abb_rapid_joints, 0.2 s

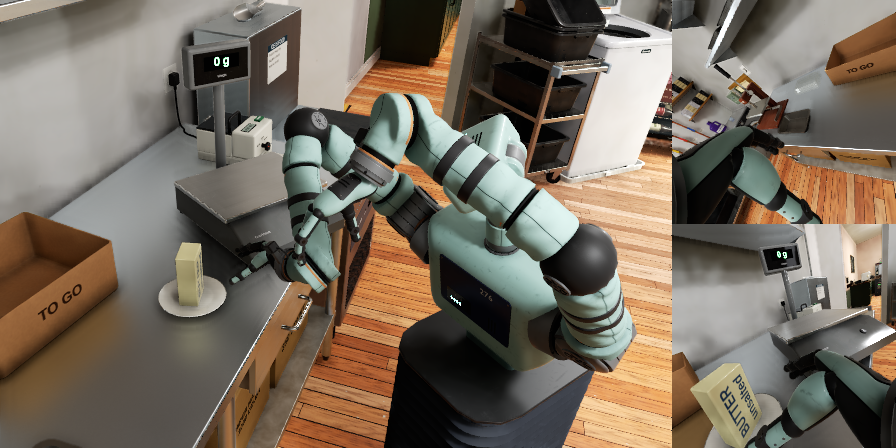R joints 145 60 -130 126 137 -142 -81, 496 -320 1002, 71 -50 -50, -57 -82 0, 81, tips 13 -11 103, 18 89 104, 3 89 105. L joints 154 42 -85 72 142 -115 102, 505 -8 1241, 0 0 -100, -100 0 0, 81, tips 13 10 103, 18 -89 104, 3 -90 105. Torso joints 140. Camera 915 535 1701, -52 -67 -53, -82 57 8
T_ROB_R: MoveAbsJ [144.9,60.0,-129.6,125.9,137.4,-142.2,-80.7], vmax, fine, tool0;
T_ROB_R: g_MoveTo 80.6;
T_ROB_R: Set_thumb [12.6,-10.6,103.1];
T_ROB_R: Set_index [18.2,89.4,104.1];
T_ROB_R: Set_middle [3.1,89.2,105.3];
T_ROB_L: MoveAbsJ [154.4,41.8,-85.3,72.3,141.5,-115.0,101.5], vmax, fine, tool0;
T_ROB_L: g_MoveTo 80.6;
T_ROB_L: Set_thumb [12.7,10.3,103.3];
T_ROB_L: Set_index [17.8,-89.0,104.3];
T_ROB_L: Set_middle [3.4,-89.5,105.3];
Set_torso [139.7];

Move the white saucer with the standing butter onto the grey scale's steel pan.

T_ROB_R: MoveAbsJ [144.9,60.0,-129.6,125.8,137.5,-142.2,-80.8], vmax, fine, tool0;
T_ROB_R: Set_thumb [12.4,-10.3,103.7];
T_ROB_R: Set_index [18.2,89.5,104.4];
T_ROB_R: Set_middle [3.1,89.4,105.3];
T_ROB_L: MoveAbsJ [154.4,41.8,-85.3,72.3,141.5,-115.0,101.6], vmax, fine, tool0;
